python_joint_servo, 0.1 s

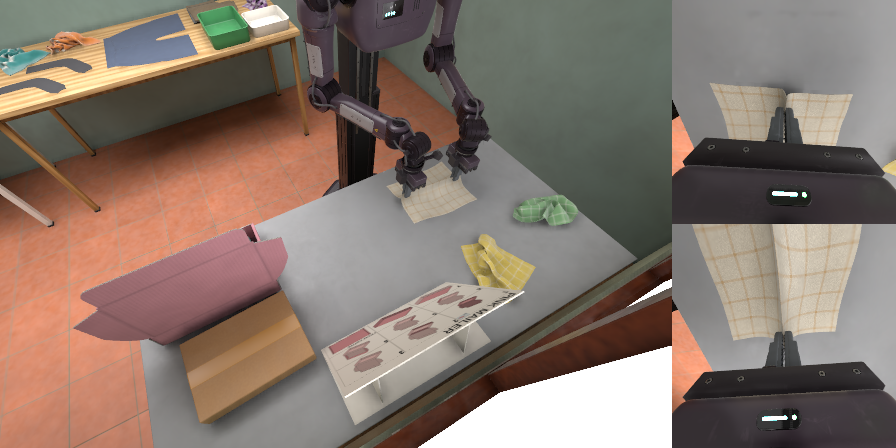R joints -4 2 -25 93 11 -88 106, 403 -90 54, 2 0 -100, 100 -4 2, 2. L joints -4 3 -15 90 -17 -85 -60, 411 120 34, 1 0 -100, 100 -4 1, 2. Torso joints 870. Base. Camera 924 -589 885, -52 22 -83, 45 89 -4
right.servo_j([-0.071, 0.034, -0.429, 1.629, 0.188, -1.533, 1.852])
right.gripper.move(0.002)
left.servo_j([-0.062, 0.044, -0.263, 1.568, -0.294, -1.481, -1.056])
left.gripper.move(0.002)
torso.move(0.870)
base.move(0.000, 0.000, 0.000)

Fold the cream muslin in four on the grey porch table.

right.servo_j([-0.060, 0.047, -0.445, 1.667, 0.194, -1.555, 1.854])
right.gripper.move(0.005)
left.servo_j([-0.076, 0.039, -0.247, 1.644, -0.302, -1.525, -1.054])
left.gripper.move(0.000)
